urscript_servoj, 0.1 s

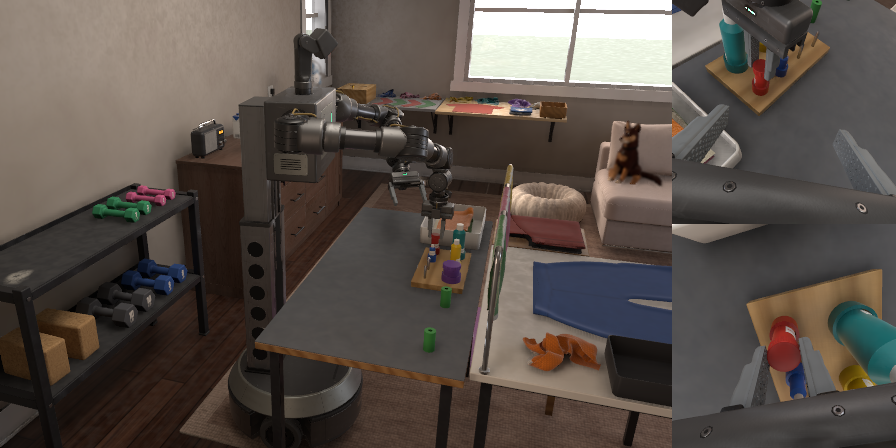R joints 88 -5 -115 70 -65 7 85, 538 -2 96, 0 0 -100, 99 -14 0, 31. L joints 69 53 -99 130 -22 -23 75, 433 113 179, 32 -71 -63, -91 -41 0, 107. Torso joints 788. Base. Camera 524 -2008 906, -16 92 -36, 98 18 1
servoj([1.5349, -0.0917, -2.0126, 1.2216, -1.1427, 0.1166, 1.4893]) # right
rq_move(183) # right
servoj([1.2097, 0.9260, -1.7197, 2.2681, -0.3885, -0.3971, 1.3029]) # left
rq_move(6) # left
set_torso([0.788])
set_base([0.000, 0.000, 0.0000])

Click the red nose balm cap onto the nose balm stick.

servoj([1.5341, -0.0885, -2.0121, 1.2308, -1.1430, 0.1079, 1.4936]) # right
rq_move(255) # right
servoj([1.2126, 0.9255, -1.7192, 2.2681, -0.3911, -0.3960, 1.3066]) # left
set_base([0.000, 0.000, -0.0002])
